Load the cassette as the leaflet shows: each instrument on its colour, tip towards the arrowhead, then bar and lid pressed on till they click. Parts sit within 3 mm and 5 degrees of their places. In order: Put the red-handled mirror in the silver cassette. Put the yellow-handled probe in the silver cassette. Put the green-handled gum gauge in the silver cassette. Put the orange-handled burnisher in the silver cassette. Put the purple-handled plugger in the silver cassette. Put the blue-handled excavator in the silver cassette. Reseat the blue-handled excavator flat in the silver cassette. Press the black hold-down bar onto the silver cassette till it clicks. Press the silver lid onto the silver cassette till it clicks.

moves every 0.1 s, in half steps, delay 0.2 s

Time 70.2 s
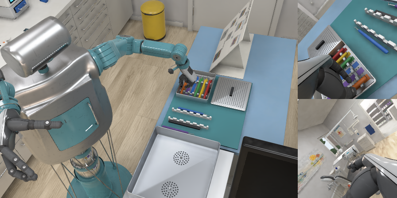C549 R434633333595510471470511405096t515488623i521606624m504606625e345666341 L521794527466592518411462527004t515467624i516439625m507457574e448739549

hold
L500500500
L500498498500502498500t501503500i500498500
L496488492497506486500
L491482484493512472500
L487482479490520464500t500501500
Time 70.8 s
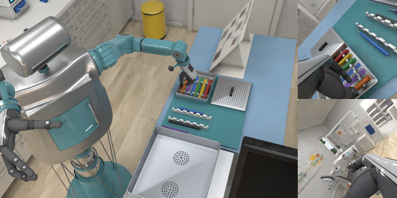C549 R434633333595510471470511405096t515488623i521606624m504606625e345666341 L521791527467592519411463527005t515468624i516439625m507457575e449738550

L485484473490524460500e419534480
L482488463490530458500e414546466
L482490453490540456500e420532468
L479490435494552464500
L476492419499562476500e480490503
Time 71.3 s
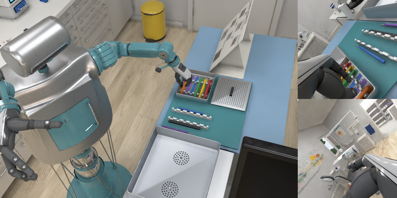C549 R434633333595510471470511405096t515488623i521606624m504606625e345666341 L519786520501599514412495546008t515470624i516437625m507456575e430745546

L475496409504568492500e516500503
L475498403506572502500e548502508
L477502401508574504500
L477506401508572504500
L477508407508570508500
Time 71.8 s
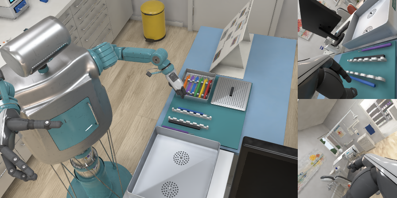C549 R434633333595510471470511405096t515488623i521606624m504606625e345666341 L514784498524597504451508587008t515470624i516437625m507456575e427746545

L480512415507564512500
L486516427505554518500
L489518438505544522500
L492518452505536520500
L494520462503530518500
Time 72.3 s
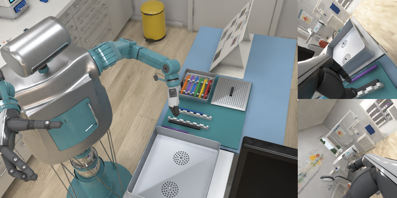C549 R434633333595510471470511405096t515488623i521606624m504606625e345666341 L508787474517599498510501600008t515470624i516437625m507456575e453742546

L495528470501522516500
L497532478501516512500
L500522490500508508500
hold
L500500500500500500500
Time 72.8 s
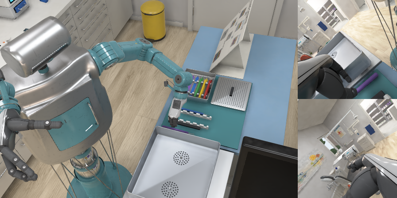C549 R434633333595511471469511405096t515488623i521606624m504606625e345666341 L506794464501600498535502594008t515470624i516437625m507456575e471741539

hold
L500502500t500498500i500501500
L500516500494500502500t500496499i500503499m500500499
L500532500488500505500t500498500i500501500
L500536500t500497499i500502499
L500530500t500495499i500505499m500500498
